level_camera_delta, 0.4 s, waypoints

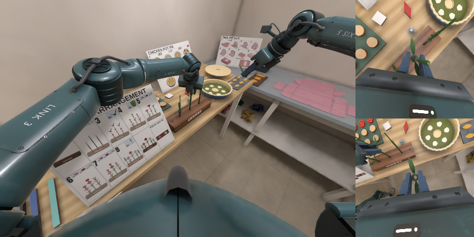R 304 242 516, -30 87 40, 81 0 59, 17. L 73 359 550, 13 86 48, 96 0 -27, 23. Base. Head 0 46. Camera 534, 0 72 70, 100 0 0

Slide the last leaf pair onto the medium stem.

R495501501500501500493 L499494497500500500513 B500500500
